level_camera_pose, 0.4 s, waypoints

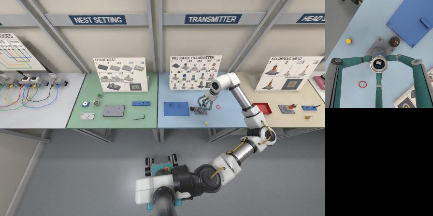R 327 825 428, -1 100 1, -16 -1 99, 39, tips 0 -26 198, 22 14 199, -22 13 199. Base. Camera 1776, -1 90 45, 100 1 0
R582706357499600501484499599039t500500500i500500500m500500500 B500500500

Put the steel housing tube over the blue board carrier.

R581706357501600501571499570025t500513498i476489492m523489492
